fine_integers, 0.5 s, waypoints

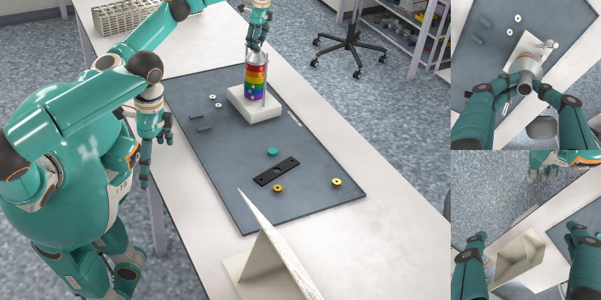R 319 -191 367, 0 0 -100, 1 100 0, 126, tips 0 -75 146, 12 74 147, -12 74 147. L 442 552 271, -3 -1 -100, 37 93 -2, 15, tips 0 17 145, 12 -15 147, -12 -15 146. Base. Camera 630 -973 1108, -14 74 -65, 98 20 1
31910,-19137,36690,89,31375,-4,12610,0,-7490,14558,1151,7364,14674,-1152,7364,14674,44226,55222,27102,-5862,-30627,244,1495,0,1713,14495,1151,-1525,14672,-1152,-1460,14608,0,0,0

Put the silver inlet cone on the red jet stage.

31915,-19144,36682,90,31376,-4,12610,0,-7487,14560,1151,7360,14675,-1152,7360,14675,44130,55231,26761,-5862,-30627,244,5248,0,4620,15099,1152,-4320,15161,-1152,-4237,15175,-1,-7,-1
